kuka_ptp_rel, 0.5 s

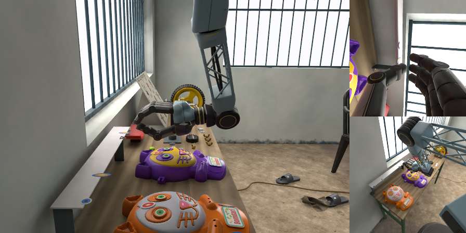R joints -22 85 -31 107 -11 -99 29, 807 57 928, 88 46 -12, 11 5 99, 4, tips 0 -14 176, 30 12 178, 0 13 178, -30 12 178. Torso joints 712. Camera 326 752 1168, 44 -86 -25, -89 -46 1

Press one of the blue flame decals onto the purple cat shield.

PTP_REL {A1 0.57, A2 2.13, A3 1.09, A4 -3.26, A5 0.76, A6 1.26, A7 -0.66}
GRIP(3.7)
